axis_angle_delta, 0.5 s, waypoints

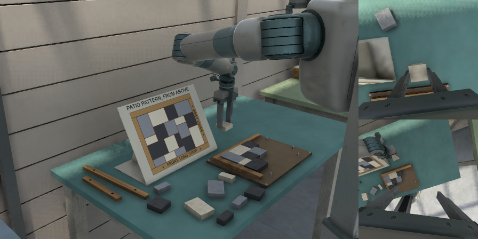R 498 -158 1358, 0 0 -100, 0 -100 0, 128. L 655 88 955, 1 0 -100, 47 -88 1, 57. Base. Camera -787 847 1628, 87 -32 -38, -35 -94 1

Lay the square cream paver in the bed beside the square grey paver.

right position: 0.0 0.0 0.0; rotation: -1.00 0.08 -0.05 0.1
left position: -21.3 -4.8 0.1; rotation: -0.10 0.46 -0.88 1.5; gripper: 4.7
base: 0.0 0.0 0.0
